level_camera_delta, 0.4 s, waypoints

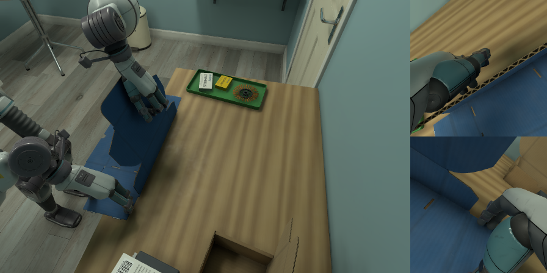R -280 707 324, 2 100 1, 97 -2 -25, 100, tips 20 -4 153, 30 116 155, 6 119 153. L -216 575 584, -29 95 8, -92 -30 24, 0, tips 83 -118 99, 33 -101 130, 6 -105 137. Base. Camera 1529, 0 78 63, 100 0 0

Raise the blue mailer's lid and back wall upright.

R498518500499500499485t502504501i500501500m500499501 L470570510494501480500t500500500i500500500m501500500 B500500500
